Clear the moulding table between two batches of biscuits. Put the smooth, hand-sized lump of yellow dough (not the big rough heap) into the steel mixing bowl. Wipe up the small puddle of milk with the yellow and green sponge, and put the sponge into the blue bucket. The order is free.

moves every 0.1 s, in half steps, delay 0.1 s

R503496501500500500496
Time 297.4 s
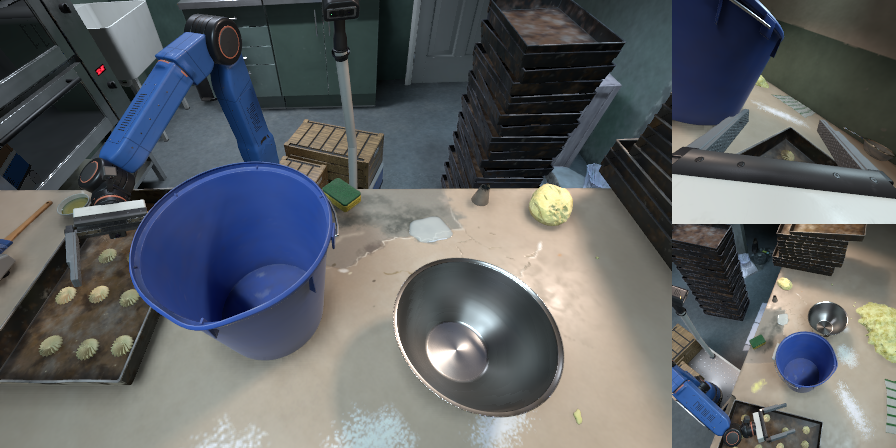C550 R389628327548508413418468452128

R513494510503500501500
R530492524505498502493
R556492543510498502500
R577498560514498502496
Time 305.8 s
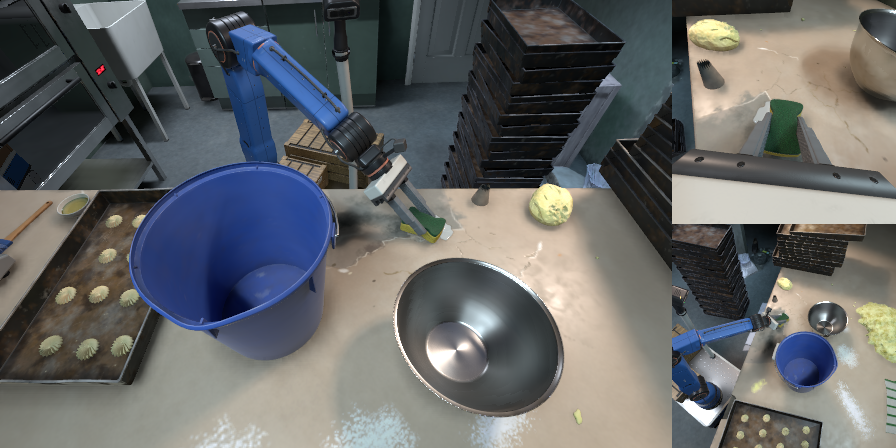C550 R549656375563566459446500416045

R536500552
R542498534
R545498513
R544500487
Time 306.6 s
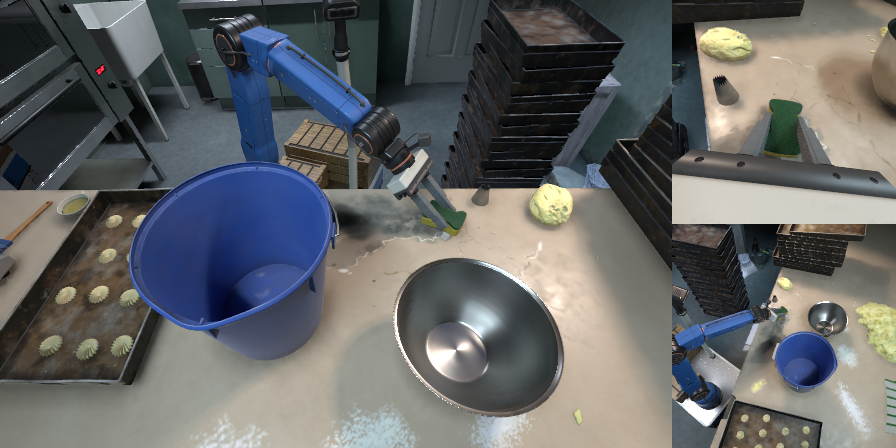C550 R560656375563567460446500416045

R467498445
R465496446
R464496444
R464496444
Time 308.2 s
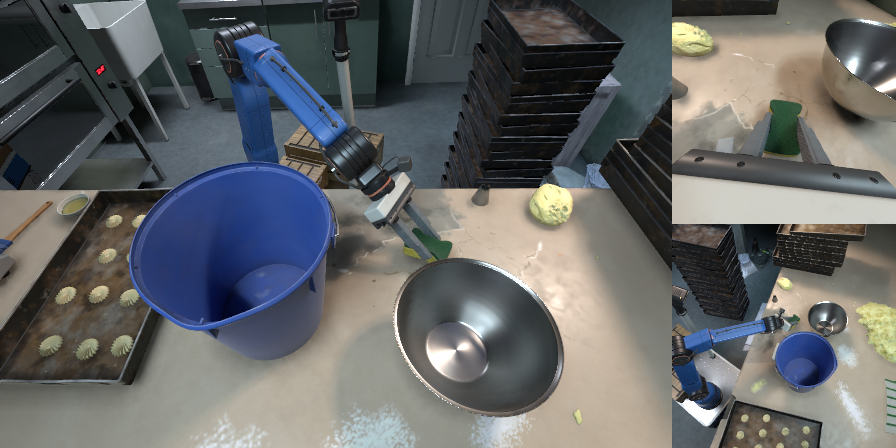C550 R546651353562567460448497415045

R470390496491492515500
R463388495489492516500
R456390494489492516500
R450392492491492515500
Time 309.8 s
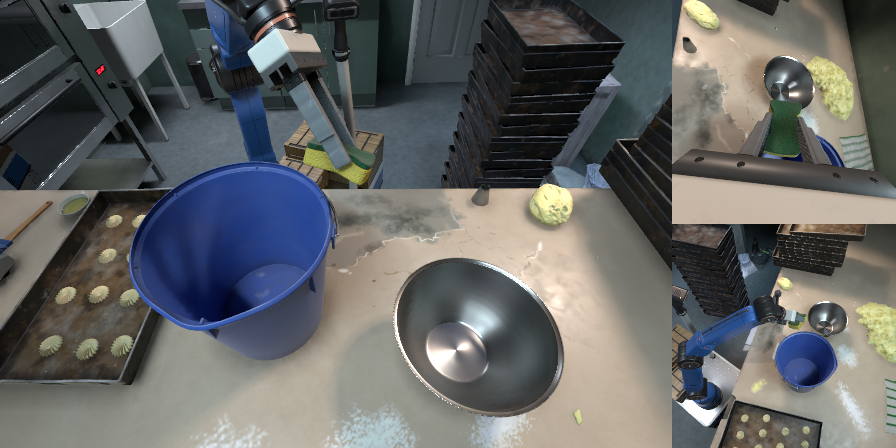C550 R498574340544578457479462410045

R397484465496486520500
R400512462498484521500
R412546460502484523500
R425572465502484525500
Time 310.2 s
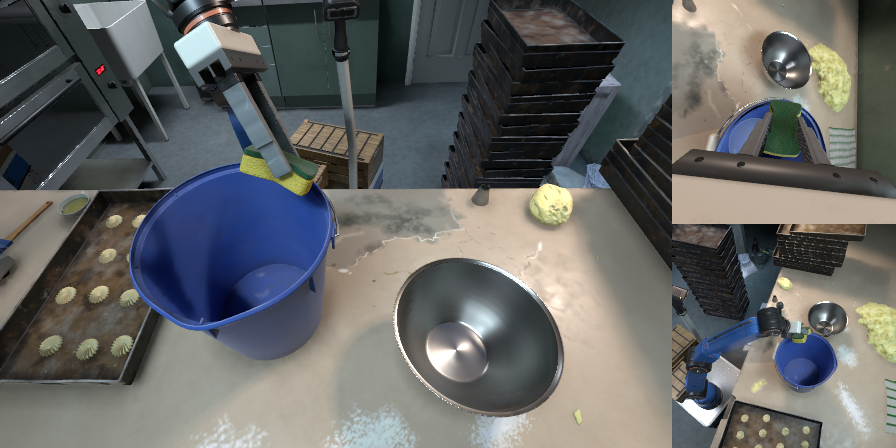C550 R477574332539582459494458410045

R443592471505484526500
R454600477506486524500
R465608476508486523500
R469608479508486523500
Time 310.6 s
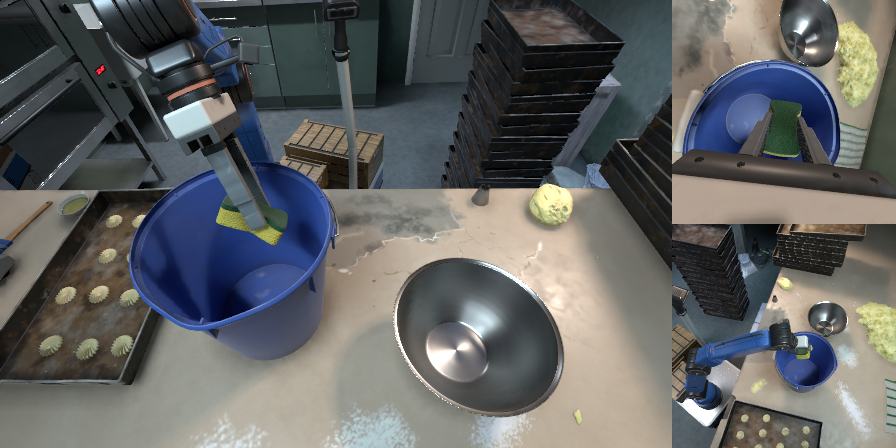C550 R466593325529590466511462408045

R469610481509486525500
R472608482509486525500
R476604485508488523500
R479596487507488521500
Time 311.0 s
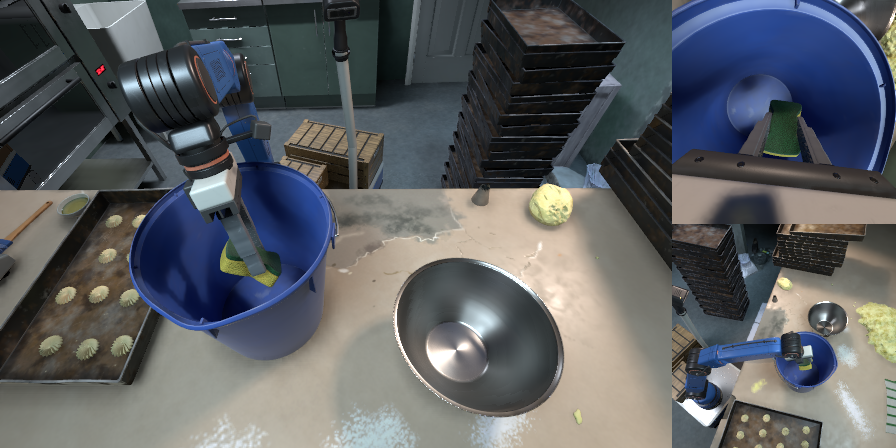C550 R460616321517595474526470408045

R485578496506490517500
R490564498504492514500
R494546501503494512500
R496534502501496508500
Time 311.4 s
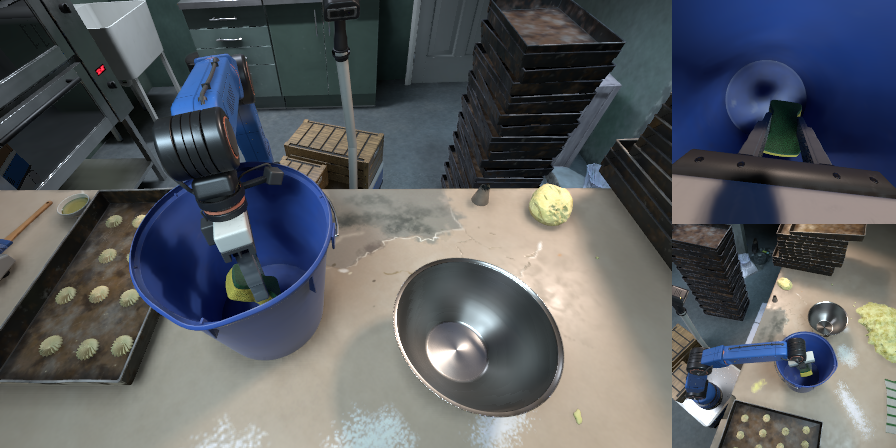C550 R457633320507597479536477409045

R499518503502498504500
hold
hold
hold
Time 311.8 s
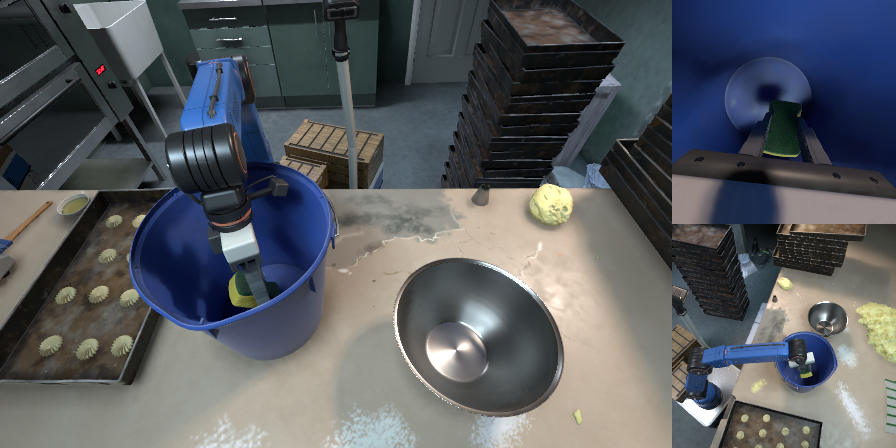C550 R457637319505598480538479410045

hold
hold
R499496503500500500532
hold
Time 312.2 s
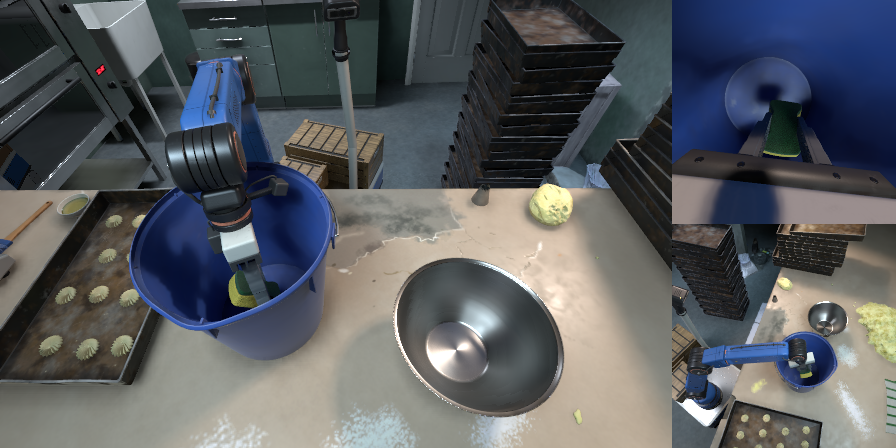C550 R457637319505598480537479410045

hold
hold
hold
hold
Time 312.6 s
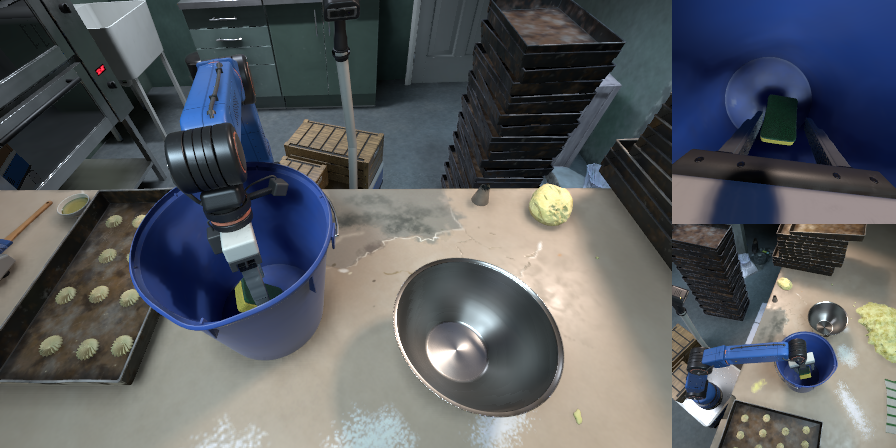C550 R456637320505598480537479410077

hold
hold
hold
R500476500495496504500
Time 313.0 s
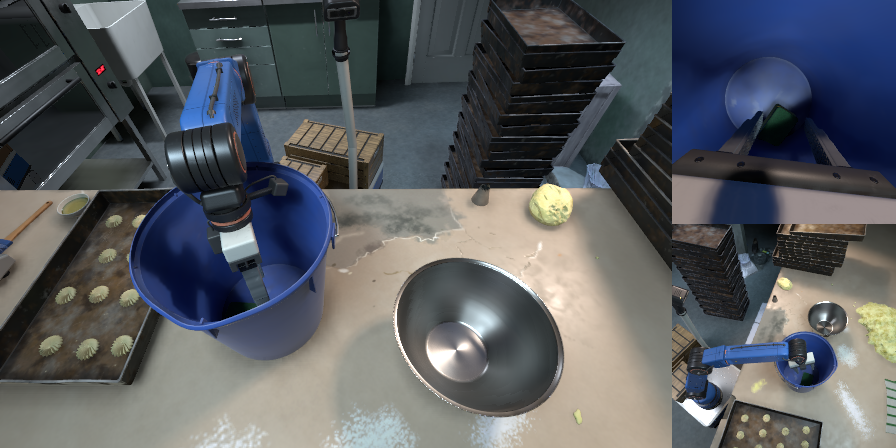C550 R456637320505598480537479410077

R501452502493494508500
R503422507490490511500
R506404513487488515500
R513390520484484518500
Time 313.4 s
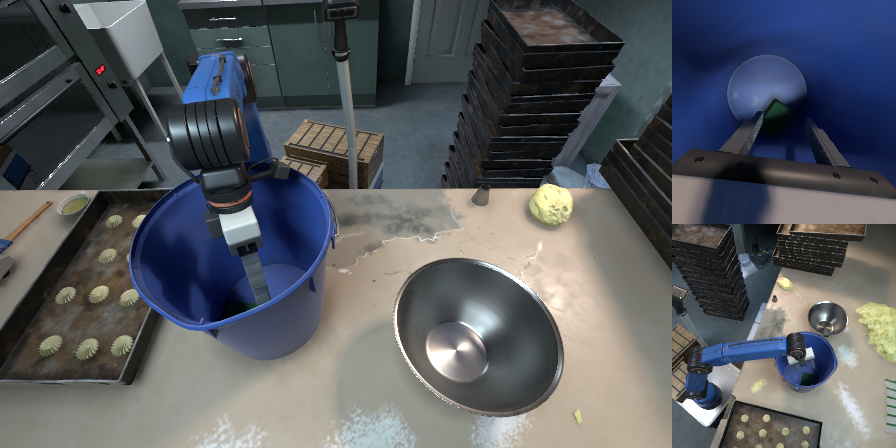C550 R457624320500596474545477414077

R520386526483484521500
R526388530483484521500
R534392533482484519500
R542396536484484518500
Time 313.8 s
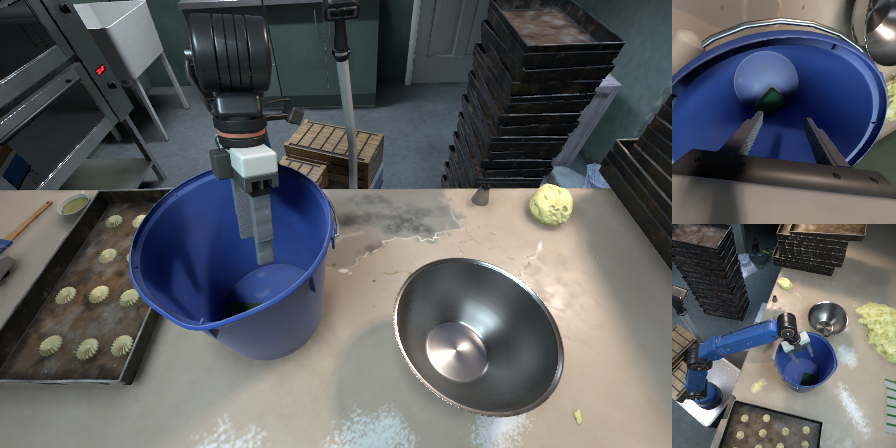C550 R462601326490592462558474423077

R549398537485484520500
R558406537485482520500
R566414540485482520500
R577426544484482518500
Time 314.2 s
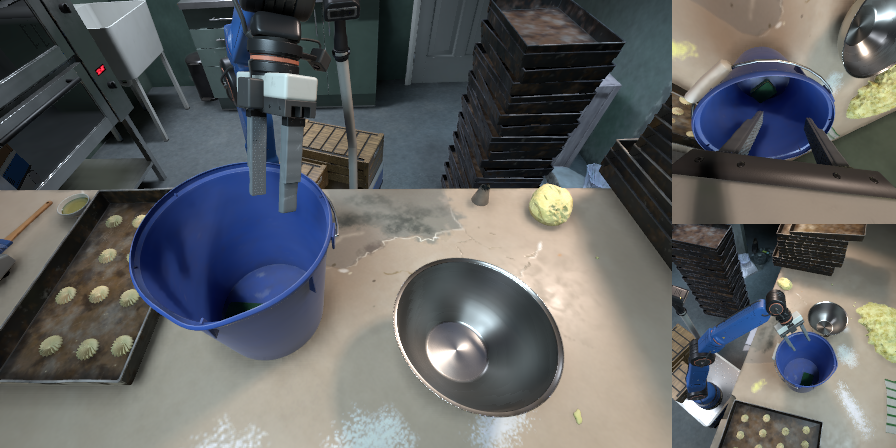C550 R472584332484586452569475432077

R586442545484482518500
R596462547488484516500
R600482547489486516500
R604504546490486513500
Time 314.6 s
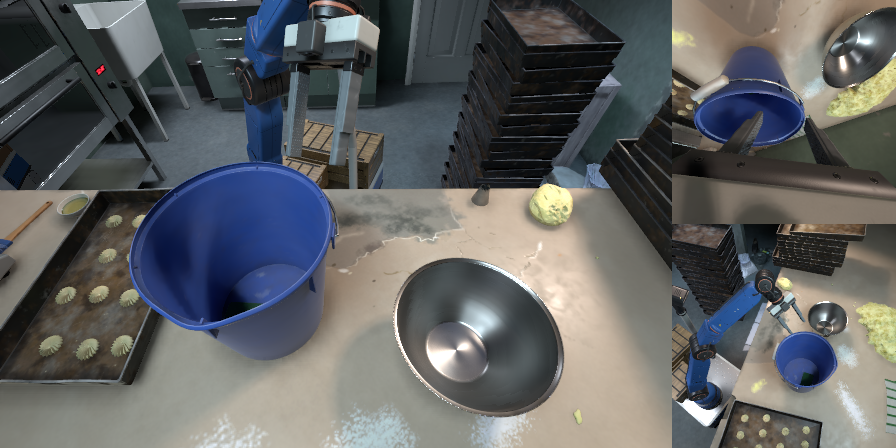C550 R490574341480579442579478443077

R602516546491486510506
R601526545494488507500
R600532543496490506510
R598536544496490506500
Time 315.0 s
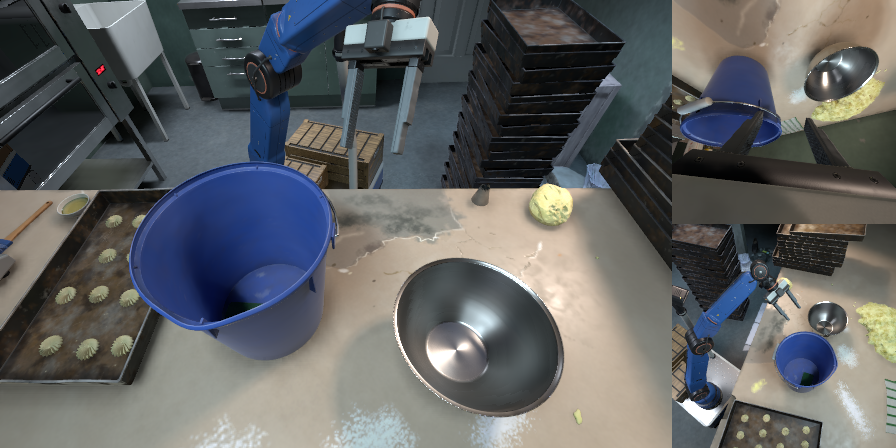C550 R512579350480574436585481452077

R598540544495490504505
R597540544495490504500
R598542542495490504504
R598544542496492506500
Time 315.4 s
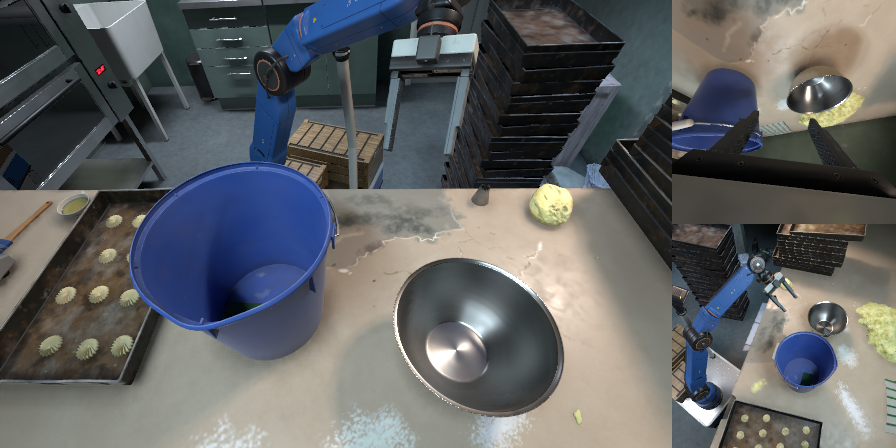C550 R532588358481571432589483458096

R598546542496492506505
R598546542495490504500
R595546541495490504504
R595546541495492504500
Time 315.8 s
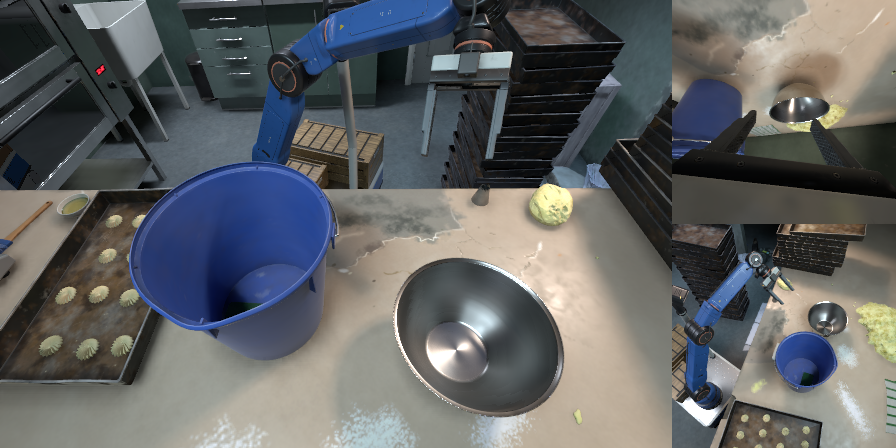C550 R554599367483567428593486465105

R595548541496492506505
R595548541498490505500
R595548541497490503505
R595548541495490504500
